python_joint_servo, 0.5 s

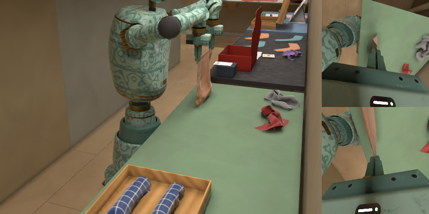R joints 120 39 -91 125 -105 110 -40, 372 -129 1063, 0 1 -100, 100 1 0, 2. L joints 125 42 -97 125 145 -106 24, 376 147 1062, 0 0 -100, 100 -2 0, 2. Torso joints 287. Base. Camera 803 -1813 1512, -32 87 -38, 94 35 0
right.servo_j([2.097, 0.681, -1.591, 2.176, -1.837, 1.914, -0.702])
right.gripper.move(0.002)
left.servo_j([2.180, 0.728, -1.692, 2.186, 2.528, -1.855, 0.426])
left.gripper.move(0.002)
torso.move(0.287)
base.move(0.000, 0.000, 0.000)

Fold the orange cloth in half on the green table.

right.servo_j([2.148, 0.675, -1.569, 2.145, -1.799, 1.964, -0.742])
right.gripper.move(0.004)
left.servo_j([2.242, 0.724, -1.685, 2.157, 2.617, -1.896, 0.423])
